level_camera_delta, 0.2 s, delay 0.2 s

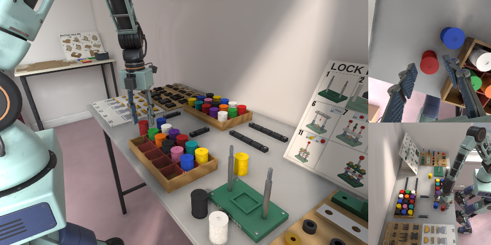R -169 340 750, 0 100 0, 93 0 -36, 56. Base. Camera 1184, -2 43 90, 100 5 0

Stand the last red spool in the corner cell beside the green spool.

R499507500500500500500 B500500500
